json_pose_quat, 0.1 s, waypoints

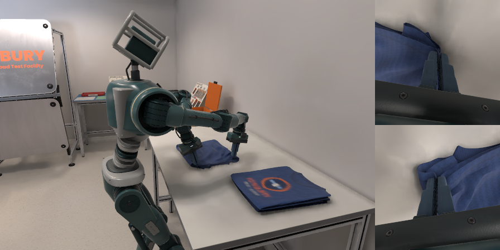R 550 -21 42, -19 0 -98, -98 9 19, 4. L 311 -21 43, 31 -1 -95, -95 4 -31, 5. Base. Camera -201 -1052 581, 39 87 -28, 91 -41 -1
{"right": {"position": [0.550, -0.021, 0.042], "rotation": [0.070, 0.671, -0.736, -0.063], "gripper": 0.004}, "left": {"position": [0.311, -0.021, 0.043], "rotation": [0.111, -0.685, 0.711, -0.114], "gripper": 0.005}, "base": [0.000, 0.000, 0.000]}

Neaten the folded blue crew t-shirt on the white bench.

{"right": {"position": [0.546, -0.020, 0.041], "rotation": [0.066, 0.671, -0.736, -0.060], "gripper": 0.006}, "left": {"position": [0.306, -0.016, 0.040], "rotation": [0.130, -0.677, 0.712, -0.136], "gripper": 0.007}}
